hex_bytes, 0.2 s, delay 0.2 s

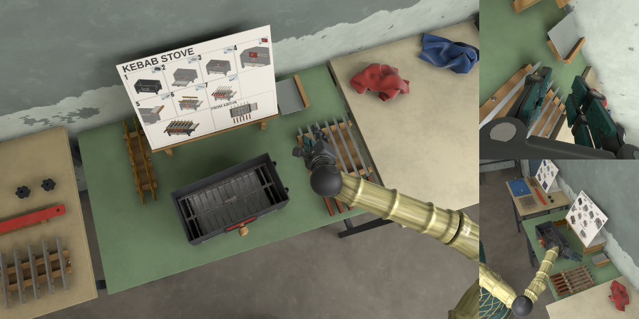R 238 1078 400, 3 64 77, 57 -64 52, 33. Base. Camera 1221, 0 96 29, 100 0 0

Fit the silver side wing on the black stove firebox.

8F28A989F8C16E9916B69800800800
